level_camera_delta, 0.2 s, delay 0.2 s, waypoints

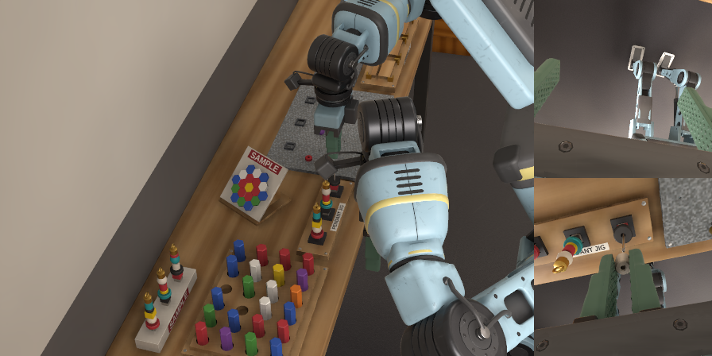R 74 1094 1327, 1 100 0, 30 0 96, 13. L 124 947 944, 0 100 0, 30 0 95, 110. Base. Camera 2040, -3 66 75, 100 5 0

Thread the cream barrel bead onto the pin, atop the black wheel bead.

R500508500500501501496 L500499500 B499500500
